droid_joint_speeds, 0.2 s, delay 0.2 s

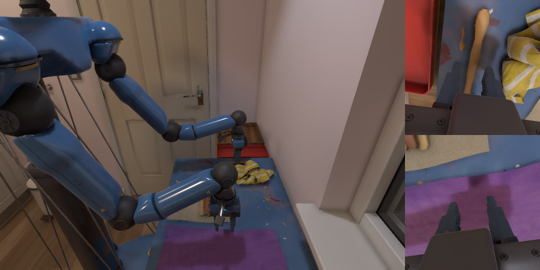R joints -11 16 98 0 -114 -79, 512 -133 884, 0 0 -100, 100 -1 0, 40. L joints 9 28 76 0 -104 -6, 591 298 861, 0 0 -100, 5 -100 0, 32. Torso joints 685. Base. Camera 494 -612 1504, -7 87 -48, 100 6 -5

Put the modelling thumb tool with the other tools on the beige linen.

[0.00, 0.00, 0.01, 0.00, 0.00, 0.00, 0.57, -0.01, -0.02, -0.17, 0.00, 0.19, 0.01, 0.66, 0.000, 0.000, 0.000, 0.00]
